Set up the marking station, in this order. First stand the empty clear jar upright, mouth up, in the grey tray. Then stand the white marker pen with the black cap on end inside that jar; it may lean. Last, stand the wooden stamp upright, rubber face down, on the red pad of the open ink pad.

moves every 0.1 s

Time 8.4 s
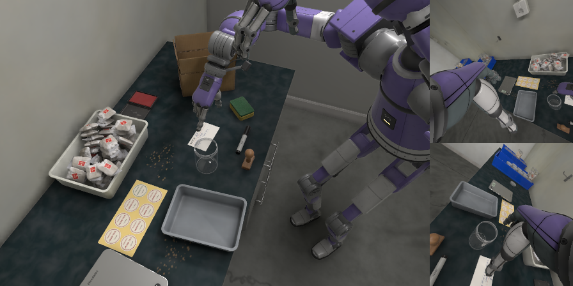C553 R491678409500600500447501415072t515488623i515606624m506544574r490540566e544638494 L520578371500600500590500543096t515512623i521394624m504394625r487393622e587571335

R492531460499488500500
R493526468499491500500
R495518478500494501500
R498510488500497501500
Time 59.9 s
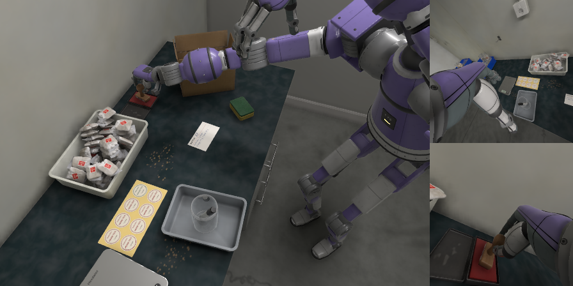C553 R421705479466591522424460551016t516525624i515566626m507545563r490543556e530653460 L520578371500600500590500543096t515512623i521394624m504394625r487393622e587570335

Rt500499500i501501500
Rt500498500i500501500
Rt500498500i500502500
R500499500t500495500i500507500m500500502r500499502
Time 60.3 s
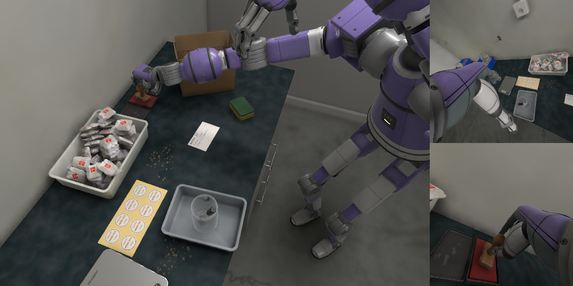C553 R421705479466591522424460550019t516522624i515568626m507545563r490543556e530653460 L520578371500600500590500543096t515512623i521394624m504394625r487393622e587570335

R500497500t500490500i500512499m500499506r500499505
R502493499t500486500i500515499r500497506
R506487497t500491500m499500506r500498506
R511474494i500505500m499500506r500499505e510496532
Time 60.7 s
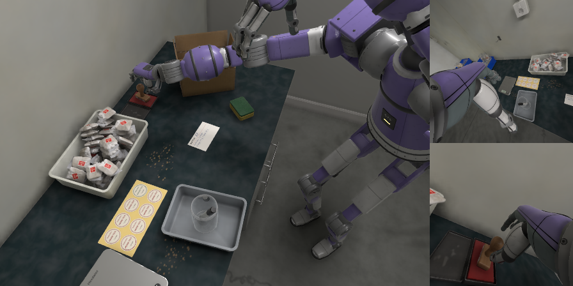C553 R423701478466591522424459551039t516510624i515584625m506544570r490540563e531654465 L520578371500600500590500543096t515512623i521394624m504394625r487393622e587570335

R517463491e513491538
R524458489500500500500r500500502e514488539
R527462490m500500501
R522470492
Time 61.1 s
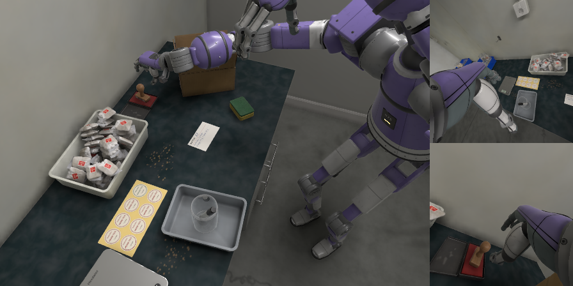C553 R432685474466591523424459550040t516509624i515584625m506544574r490540566e537650480 L520578371500600500590500543096t515512623i521394624m504394625r487393622e587570335

R515480495t499500500
R507491498
R502497500
hold
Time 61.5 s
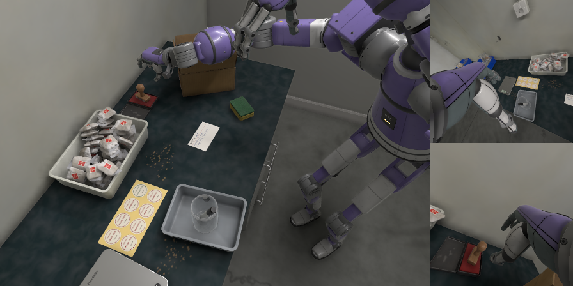C553 R435681473466591523424459550040t515509624i515584625m506544574r490540566e538648484 L520578371500600500590500543096t515512623i521394624m504394625r487393622e587570335

hold
hold
hold
hold
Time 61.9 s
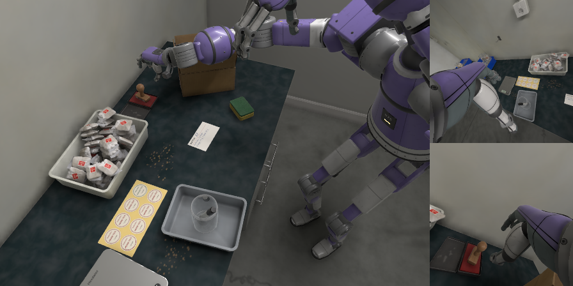C553 R435681473466591522424459550040t515509624i515584625m506544574r490540566e538648483 L520578371500600500590500543096t515512623i521394624m504394625r487393622e587570335

hold
hold
hold
hold
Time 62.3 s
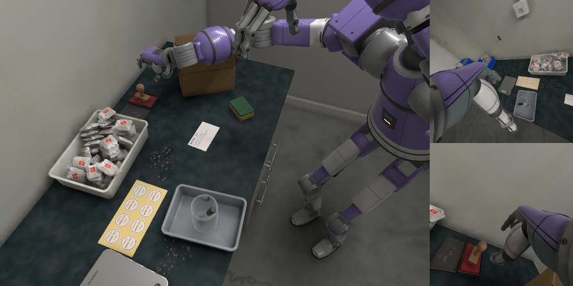C553 R435681473466591522424459550040t515509624i515584625m506544574r490540566e538648483 L520578371500600500590500543096t515512623i521394624m504394625r487393622e587570335

done
